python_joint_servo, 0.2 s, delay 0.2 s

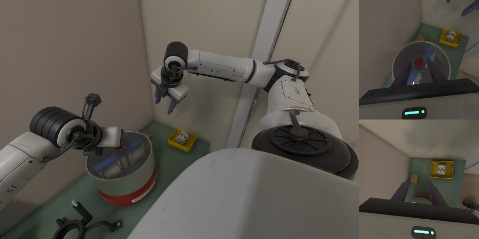R joints 73 90 -62 118 -111 85 122, 447 -495 272, 42 -27 -87, -90 1 -44, 59. L joints 75 -13 -74 72 -125 69 25, 487 -267 222, 32 -50 -80, -84 -54 0, 56. Torso joints 395. Base. Camera 115 -75 598, 42 -68 -60, -86 -52 0
right.servo_j([1.271, 1.567, -1.075, 2.066, -1.936, 1.487, 2.133])
right.gripper.move(0.059)
left.servo_j([1.317, -0.233, -1.300, 1.252, -2.175, 1.207, 0.430])
left.gripper.move(0.056)
torso.move(0.395)
base.move(0.000, 0.000, 0.000)

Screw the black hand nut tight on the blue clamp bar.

left.servo_j([1.383, -0.159, -1.201, 1.434, -2.127, 1.364, 0.486])
